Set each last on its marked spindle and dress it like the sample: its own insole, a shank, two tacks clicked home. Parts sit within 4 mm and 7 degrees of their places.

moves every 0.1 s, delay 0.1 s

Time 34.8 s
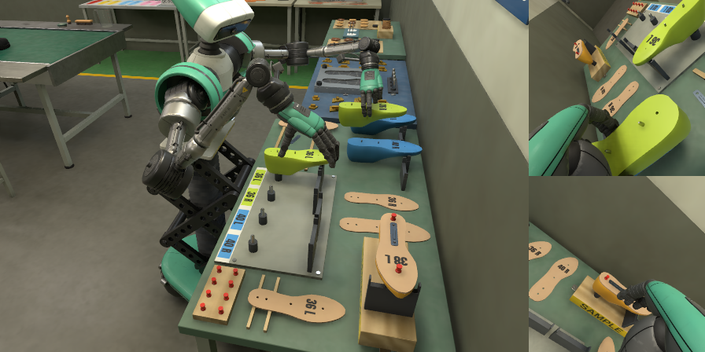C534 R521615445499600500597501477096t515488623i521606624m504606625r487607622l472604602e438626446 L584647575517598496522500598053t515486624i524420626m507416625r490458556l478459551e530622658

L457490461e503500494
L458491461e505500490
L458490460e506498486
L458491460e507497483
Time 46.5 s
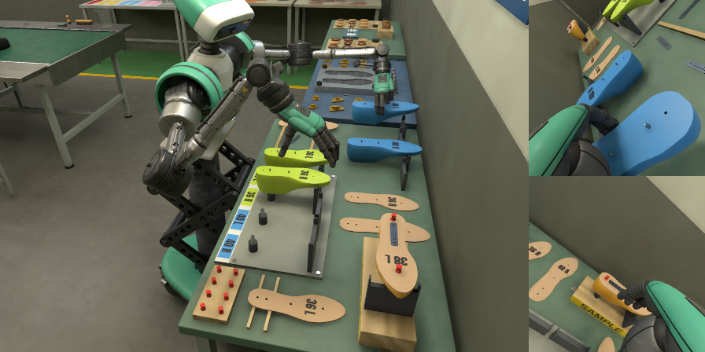C534 R521615445499600500597501477096t515488623i521606624m504606625r487607622l472604602e438626446 L612665620517599496523500597059t516492625i524420626m506417625r490459558l479460552e532620654

L500458500r499499499l500499499e502482497
L499467499e502485497
L499477500
L499487500
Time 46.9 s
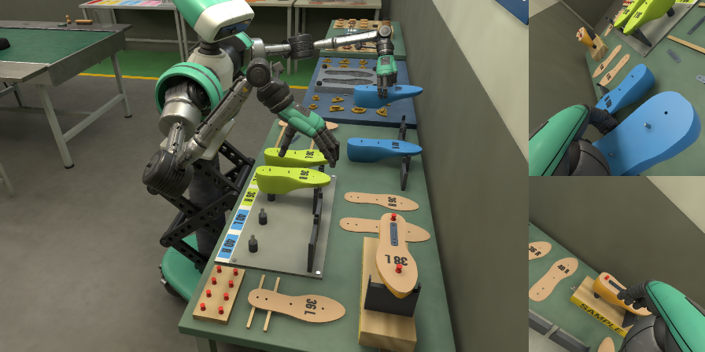C534 R521615445499600500597501477096t515488623i521606624m504606625r487607622l472604602e438626446 L612648620517599496523500597059t516492625i524420626m506417625r490458556l478458551e533612653

hold
hold
hold
hold
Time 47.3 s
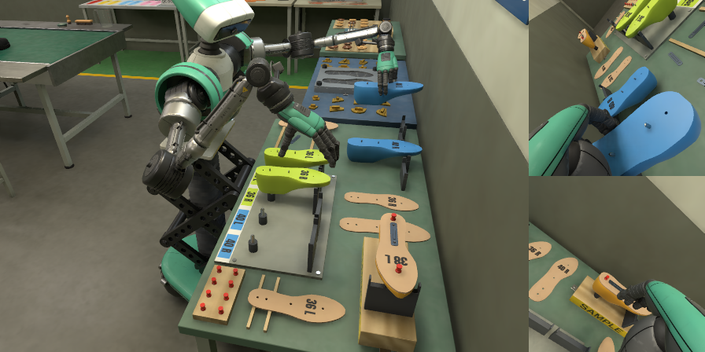C534 R521615445499600500597501477096t515488623i521606624m504606625r487607622l472604602e438626446 L612646620516599496523500597059t516492625i524420626m506417625r490458556l478458551e533612653

B500498500
B500491500
B500481500
B499471500
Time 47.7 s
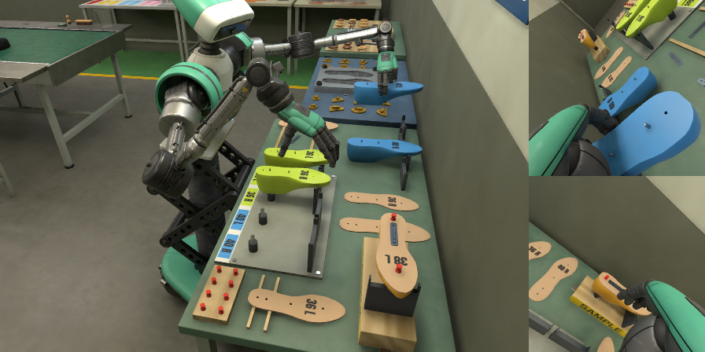C534 R521615444499600499597501477096t515488623i521606624m504606625r487607622l472604602e438626442 L612647619516599495523501597059t516493625i524420626m506417625r490458556l478458551e532612649

B499462500
B499454499
B499448499
B499444500
